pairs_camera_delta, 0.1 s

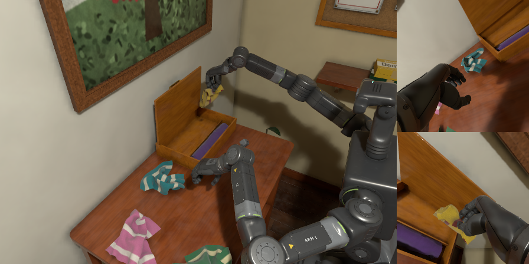R 67 -210 1404, -8 75 66, -86 -38 33, 1, tips 16 37 124, 22 55 126, 3 52 126, -12 48 122, -27 49 109. L 32 181 1094, -8 75 65, 88 36 -31, 37, tips 15 -21 124, 21 -73 125, 4 -73 125, -13 -73 122, -27 -75 109. Camera 982, 0 -78 -62

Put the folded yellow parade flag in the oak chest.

R: position x=+10 y=-8 z=-13 rotation rx=-0.4 ry=+0.4 rz=-0.6 grip=-1 thumb thumb_x=+2 thumb_y=+21 thumb_z=-8 index index_x=-2 index_y=-12 index_z=-5 middle middle_x=+1 middle_y=-8 middle_z=-4 ring ring_x=+0 ring_y=-1 ring_z=+0 little little_x=-1 little_y=+1 little_z=+0 | L: position x=+0 y=+0 z=+0 grip=-1 thumb thumb_x=+0 thumb_y=+0 thumb_z=+0 index index_x=+0 index_y=+0 index_z=+0 middle middle_x=+0 middle_y=+0 middle_z=+0 ring ring_x=+0 ring_y=+0 ring_z=+0 little little_x=+0 little_y=+0 little_z=+0
